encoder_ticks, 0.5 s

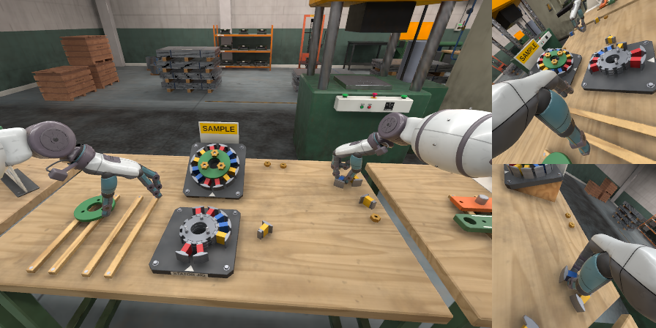R joints 121 40 -106 59 123 -47 -41, 954 -304 30, 0 0 -100, 69 72 0, 1, tips 21 42 153, 24 72 155, 9 54 84. L joints 132 71 -111 101 109 -46 -29, 721 370 77, 1 -1 -100, -64 76 -1, 119, tips 21 14 152, 30 -128 154, 5 -130 154. Torso joints 397. Base. Head 4 32. Camera 238 6 520, 85 6 -53, 7 -100 0
3428,2506,838,2714,3445,1517,1580,1,21,42,153,24,72,155,9,54,84,3551,2859,787,3200,3292,1529,1717,119,21,14,152,30,-128,154,5,-130,154,397,0,0,2048,2093,2411

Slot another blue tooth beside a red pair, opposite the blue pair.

3439,2510,841,2721,3439,1508,1591,0,23,57,148,26,59,150,9,55,79,3551,2859,787,3201,3292,1529,1717,119,21,13,152,30,-130,153,5,-130,154,397,0,0,2048,2092,2412
